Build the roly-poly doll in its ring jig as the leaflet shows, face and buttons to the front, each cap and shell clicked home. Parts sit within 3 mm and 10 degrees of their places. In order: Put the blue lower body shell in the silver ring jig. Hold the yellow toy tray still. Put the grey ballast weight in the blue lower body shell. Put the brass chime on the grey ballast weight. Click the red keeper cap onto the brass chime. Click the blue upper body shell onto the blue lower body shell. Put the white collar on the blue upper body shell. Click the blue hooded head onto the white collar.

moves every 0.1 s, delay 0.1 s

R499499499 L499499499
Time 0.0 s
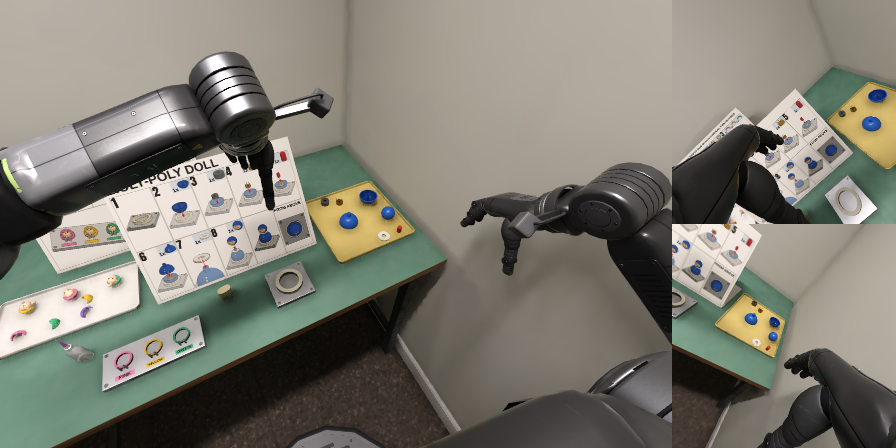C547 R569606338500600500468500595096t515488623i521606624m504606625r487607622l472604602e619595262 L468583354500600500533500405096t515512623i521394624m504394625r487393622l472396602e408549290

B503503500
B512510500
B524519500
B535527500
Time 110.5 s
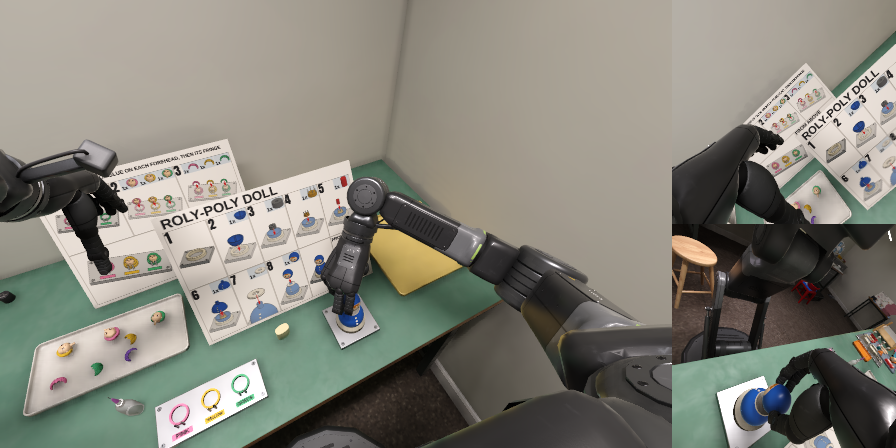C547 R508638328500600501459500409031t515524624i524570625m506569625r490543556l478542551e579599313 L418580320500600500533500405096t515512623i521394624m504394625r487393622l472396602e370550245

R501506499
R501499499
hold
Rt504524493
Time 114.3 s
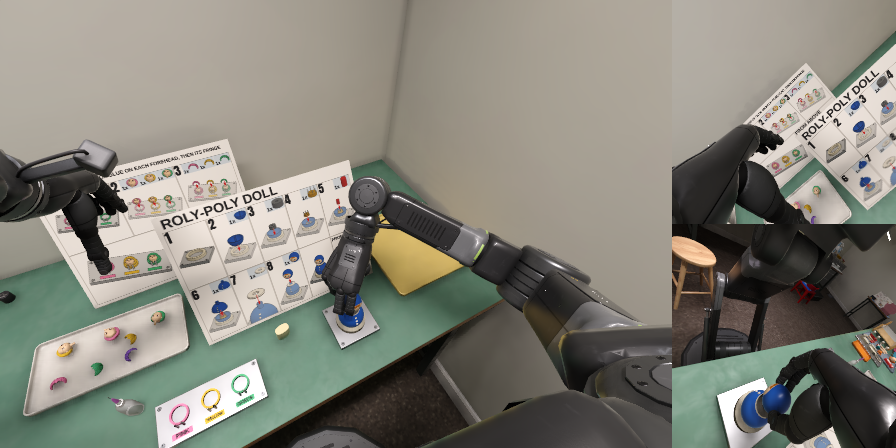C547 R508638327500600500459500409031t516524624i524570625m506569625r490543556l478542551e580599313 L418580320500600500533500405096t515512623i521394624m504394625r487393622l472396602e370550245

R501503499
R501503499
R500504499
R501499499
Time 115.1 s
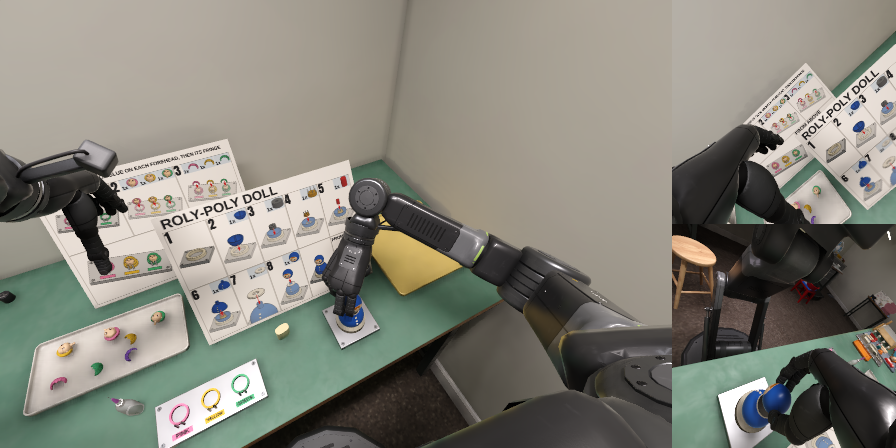C547 R508638327500600500459500409031t516524624i524571625m506569625r490543556l478542551e580599312 L418580320500600500533500405096t515512623i521394624m504394625r487393622l472396602e370550245

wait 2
R500498500
hold
R500497500
R500498499
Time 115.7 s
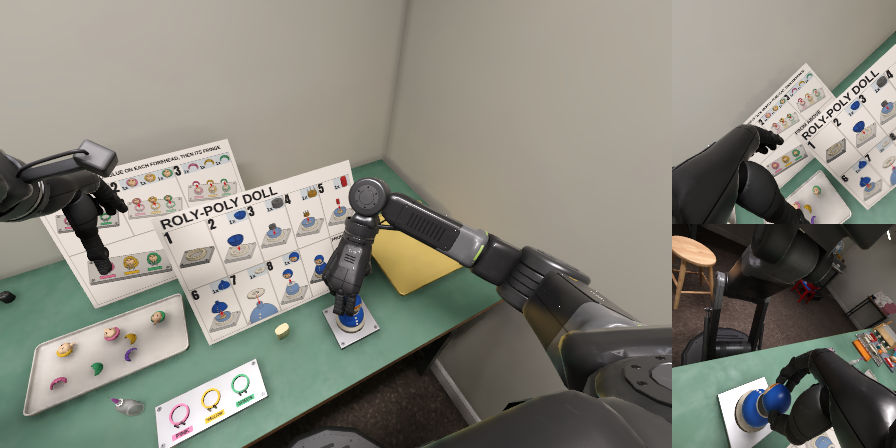C547 R508638327500600500459500409031t516524624i524571625m506569625r490543556l478542551e580599313 L418580320500600500533500405096t515512623i521394624m504394625r487393622l472396602e370550245

R500500499
R500502499
R500503499t501523494m499490497
R500504499
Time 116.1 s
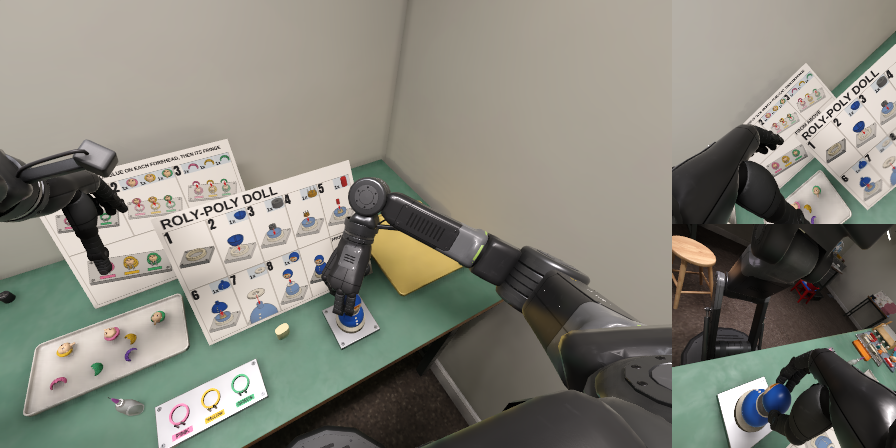C547 R508638327500600500459500409031t516524624i524571625m506569625r490543556l478542551e579599313 L418580320500600500533500405096t515512623i521394624m504394625r487393622l472396602e370550245

R501504499
R501505499
R501499499
hold
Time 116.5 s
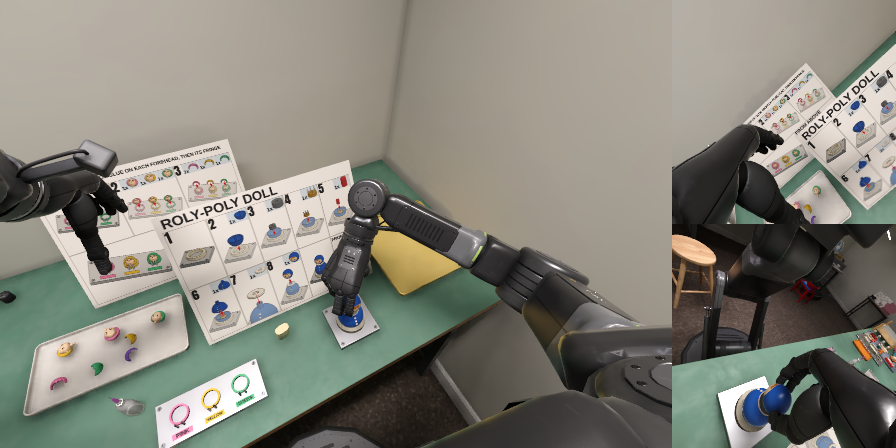C547 R508639328500600500459500409031t515524624i524570625m505569625r490543556l478542551e579599313 L418580320500600500533500405096t515512623i521394624m504394625r487393622l472396602e370550245

hold
hold
hold
hold
R500502499
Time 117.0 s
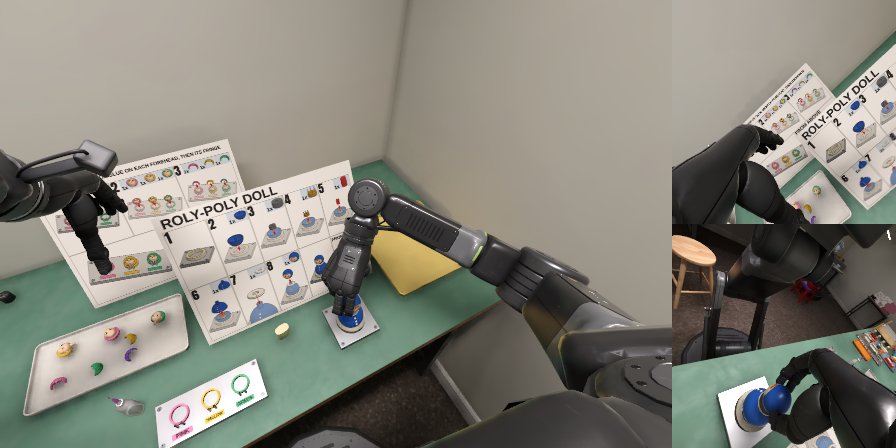C547 R508639327500600500459500409031t515524624i524570625m505569625r490543556l478542551e579599313 L418580320500600500533500405096t515512623i521394624m504394625r487393622l472396602e370550245

R500505499
R501508499
R501510499
R501512499
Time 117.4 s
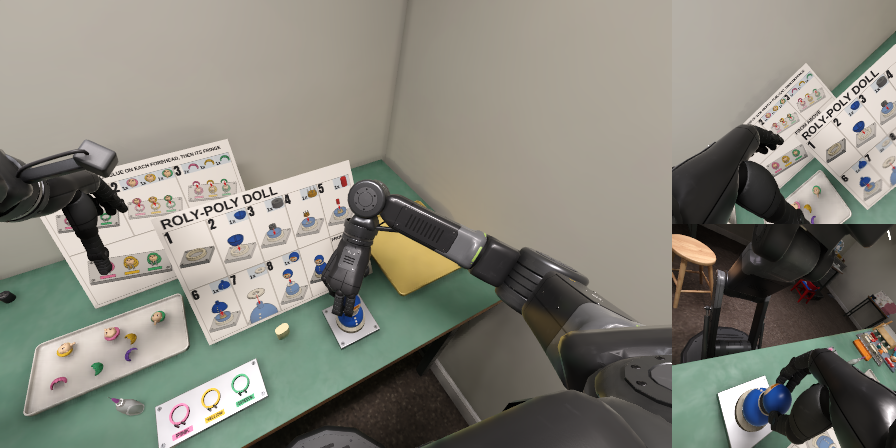C547 R508640328500600501459500409031t515524624i524570625m505569625r490543556l478542551e579599313 L418580320500600500533500405096t515512623i521394624m504394625r487393622l472396602e370550245

R501513499
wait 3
R501505499
R501502499
R501499499
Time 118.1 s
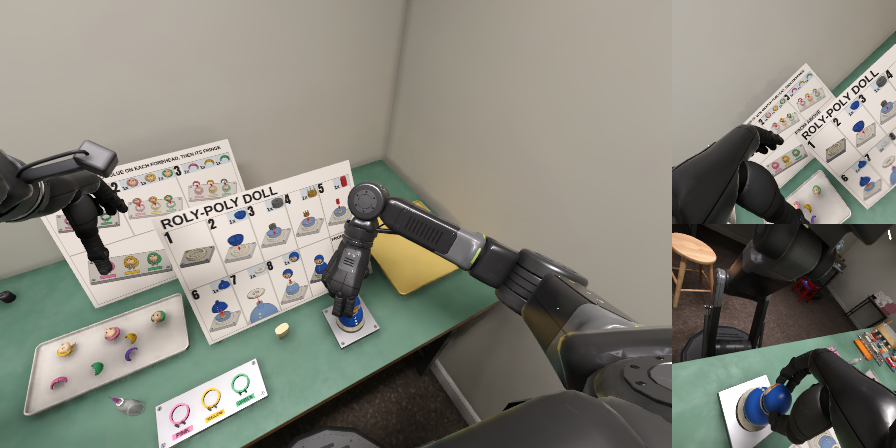C547 R508641328500600501459500409031t515524624i524570625m505569625r490543556l478542551e579600313 L418580321500600500533500405096t515512623i521394624m504394625r487393622l472396602e370550245

R501496499t503524493m500490496
R500496499
hold
hold
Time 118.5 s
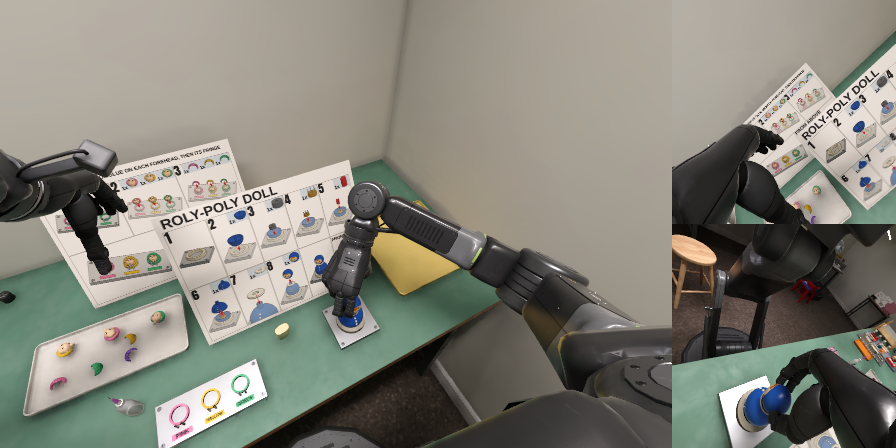C547 R508640327500600500459500409031t515524624i524570625m505569625r490543556l478542551e579600312 L418580320500600500533500405096t515512623i521394624m504394625r487393622l472396602e370550244

hold
hold
R502499500
hold
R502500500
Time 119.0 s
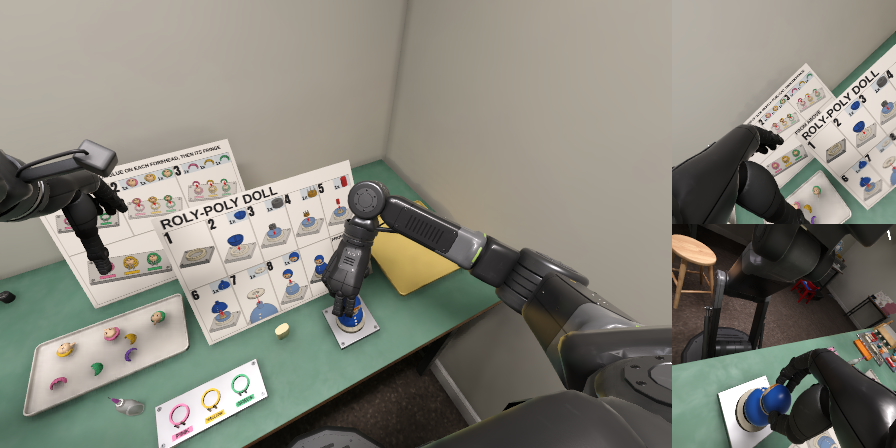C547 R508640327500600500459500409031t515524624i524570625m505569625r490543556l478542551e579599312 L418580320500600500533500405096t515512623i521394624m504394625r487393622l472396602e370550244

hold
R501500499
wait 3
R500500499t501512497i499493498m500495498
Rt501500500i500499500m500499500
